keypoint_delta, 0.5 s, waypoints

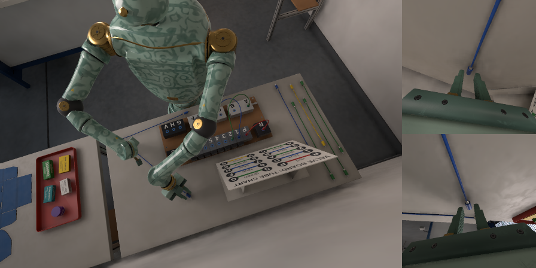R -457 954 268, -39 87 31, -61 1 -79, 24. L -139 952 24, 48 81 -34, 60 -1 80, 24. Base. Camera 1801, -7 94 33, 100 7 0

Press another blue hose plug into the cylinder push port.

R500515501500501499500501499 L500516500501500500501499500 B500500500
